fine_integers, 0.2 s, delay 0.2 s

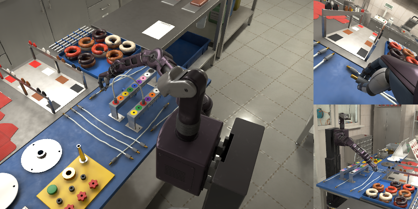R 640 -366 72, 6 26 -96, 98 -19 0, 11, tips 13 27 105, 20 49 106, 5 51 105, -9 35 47, -18 35 43. Base. Camera -78 465 1077, 30 -62 -73, -90 -44 0
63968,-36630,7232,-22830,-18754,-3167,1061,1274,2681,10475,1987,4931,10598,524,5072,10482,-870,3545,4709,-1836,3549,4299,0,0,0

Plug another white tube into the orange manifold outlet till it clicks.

61515,-33320,16583,-17867,-21571,-4188,0,1678,5382,9376,1715,3415,9975,435,4166,10078,-890,3563,4684,-1807,3549,4296,-1,4,0
